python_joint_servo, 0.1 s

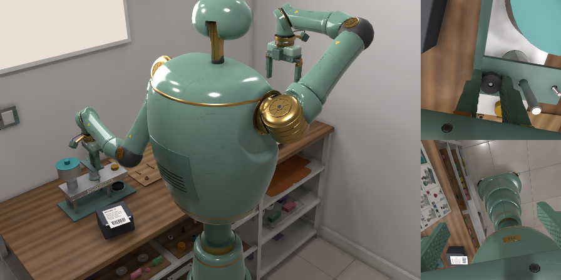R joints 124 8 -97 95 -90 104 -129, 347 26 582, 0 0 -100, 0 -100 0, 110. L joints -30 4 94 98 78 -129 136, -135 581 197, 0 0 -100, 6 100 0, 24. Torso joints 568. Base. Camera -766 -837 1113, 58 65 -48, 74 -68 -3
right.servo_j([2.157, 0.144, -1.697, 1.658, -1.572, 1.807, -2.252])
right.gripper.move(0.110)
left.servo_j([-0.527, 0.078, 1.640, 1.714, 1.363, -2.257, 2.376])
left.gripper.move(0.024)
torso.move(0.568)
base.move(0.000, 0.000, 0.000)

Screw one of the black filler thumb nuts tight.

right.servo_j([2.157, 0.143, -1.696, 1.656, -1.571, 1.808, -2.253])
left.servo_j([-0.587, 0.076, 1.587, 1.713, 1.388, -2.200, 1.916])
left.gripper.move(0.018)
